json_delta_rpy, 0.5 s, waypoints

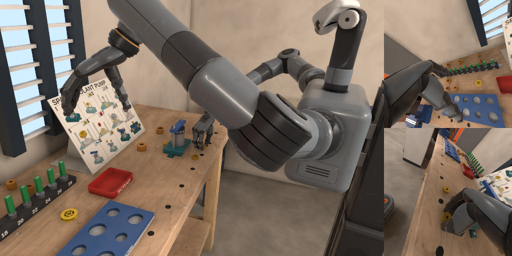R 500 -161 18, 0 1 -100, 28 96 1, 23, tips 16 25 123, 25 64 125, 6 64 125, -14 43 57. L 515 416 372, 0 0 -100, -79 -61 0, 96, tips 17 13 122, 29 -106 123, 6 -107 125, -18 -107 121. Base. Camera 73 859 588, 39 -83 -41, -89 -45 5

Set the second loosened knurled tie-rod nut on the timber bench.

{"right": {"position": {"x": -0.2, "y": -0.6, "z": 19.2}, "rotation": {"roll": -0.3, "pitch": -0.3, "yaw": 0.0}, "grip": 0.39, "thumb": {"thumb_x": -0.2, "thumb_y": -7.1, "thumb_z": 0.1}, "index": {"index_x": 1.2, "index_y": 9.3, "index_z": 0.1}, "middle": {"middle_x": 0.0, "middle_y": 9.3, "middle_z": 0.1}, "ring": {"ring_x": 0.1, "ring_y": -1.5, "ring_z": 3.5}}, "left": {"position": {"x": 0.4, "y": -0.1, "z": 0.0}}, "base": {"forward": -0.1, "left": 0.0, "turn_left": 0.0}}
